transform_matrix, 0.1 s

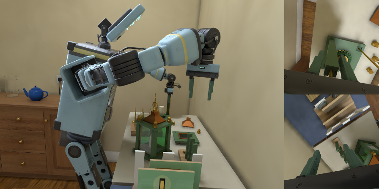R 476 -399 445, 1 0 -100, -93 36 -1, 56. L 485 604 148, -1 1 -100, -1 -100 -1, 38. Base. Camera 268 -1157 622, -1 97 -24, 100 2 5
right matrix: -0.361 -0.933 0.006 0.476 -0.933 0.361 -0.005 -0.399 0.002 -0.007 -1.000 0.445; gripper: 0.056
left matrix: 1.000 -0.009 -0.006 0.485 -0.009 -1.000 0.008 0.604 -0.006 -0.008 -1.000 0.148; gripper: 0.038
base: 0.000 0.000 0.000

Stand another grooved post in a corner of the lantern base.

right matrix: -0.361 -0.932 0.006 0.476 -0.932 0.361 -0.005 -0.399 0.002 -0.007 -1.000 0.445
left matrix: 1.000 -0.009 -0.005 0.485 -0.009 -1.000 0.008 0.604 -0.006 -0.008 -1.000 0.149
